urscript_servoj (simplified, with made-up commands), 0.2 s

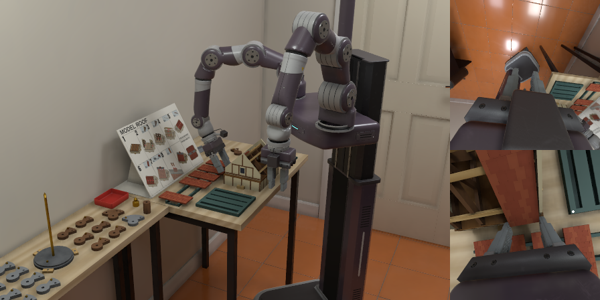R joints 26 68 17 90 17 35 2, 311 -268 59, -36 36 -86, 70 71 0, 57. L joints 30 16 29 112 0 25 13, 331 345 259, -3 -2 -100, 68 -73 -1, 28. Torso joints 856. Base. Camera 916 1660 948, -28 -88 -37, -95 30 0
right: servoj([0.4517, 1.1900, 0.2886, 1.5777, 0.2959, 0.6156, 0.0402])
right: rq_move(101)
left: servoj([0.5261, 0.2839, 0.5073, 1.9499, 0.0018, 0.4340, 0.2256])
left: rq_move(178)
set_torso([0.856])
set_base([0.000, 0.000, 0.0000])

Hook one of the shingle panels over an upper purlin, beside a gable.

right: servoj([0.4516, 1.1870, 0.2948, 1.5839, 0.3000, 0.5980, 0.0343])
right: rq_move(128)
set_base([0.000, 0.000, 0.0003])
